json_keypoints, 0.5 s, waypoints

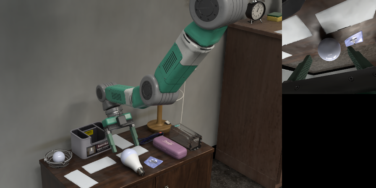R 390 25 488, -59 3 -81, -6 -100 0, 90. Base. Camera -744 820 1269, 74 -56 -38, -60 -80 1
{"arm": {"points": [461.1, 21.1, 584.2, 393.5, 79.9, 487.4, 386.8, -29.4, 487.7]}, "base": [0.0, 0.0, 0.000]}

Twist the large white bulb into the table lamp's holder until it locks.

{"arm": {"points": [426.1, 22.3, 539.8, 358.4, 79.2, 443.1, 351.9, -26.1, 443.2]}}
